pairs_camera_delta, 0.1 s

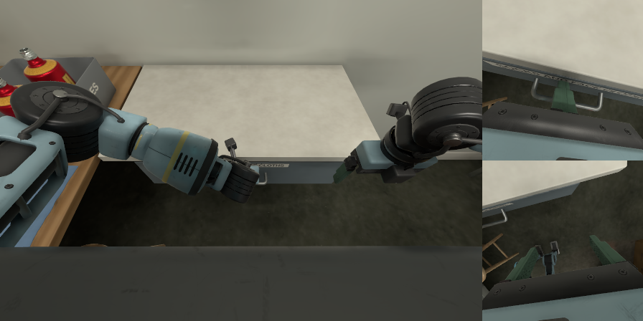R 280 39 421, 5 47 88, 100 -2 -5, 100. L -13 31 598, -4 -7 100, 100 0 4, 0. Base. Head 0 58. Camera 1248, 0 -53 -85

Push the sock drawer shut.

R: position x=+0 y=-1 z=+1 rotation rx=-0.1 ry=+0.0 rz=+0.0 | L: position x=-3 y=-14 z=+5 rotation rx=+1.5 ry=-0.5 rz=-0.5 | head pan=+0.0 tilt=-0.1
